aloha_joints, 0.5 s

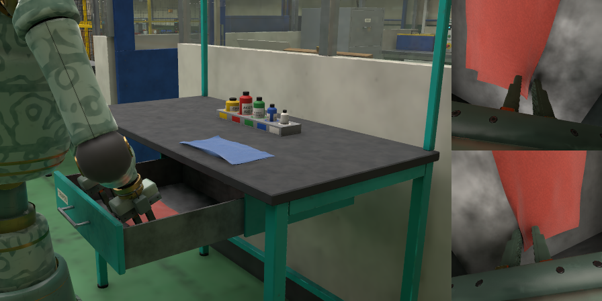R joints 13 29 -68 101 22 -83 5, 300 -121 731, 36 0 -93, 93 0 36, 18. L joints 14 24 -70 98 23 -85 8, 297 91 731, 36 0 -93, -93 -1 -36, 18. Torso joints 414. Base. Camera -191 -1140 1242, 56 79 -26, 82 -58 0
[0.252, 0.425, -1.229, 1.718, 0.396, -1.492, 0.142, 0.16, 0.232, 0.501, -1.195, 1.755, 0.392, -1.441, 0.092, 0.17, 0.414, 0.000, 0.000, 0.000]

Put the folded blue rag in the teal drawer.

[0.264, 0.436, -1.147, 1.855, 0.605, -1.705, 0.130, 0.16, 0.247, 0.509, -1.117, 1.889, 0.609, -1.656, 0.079, 0.17, 0.415, 0.000, 0.000, 0.000]
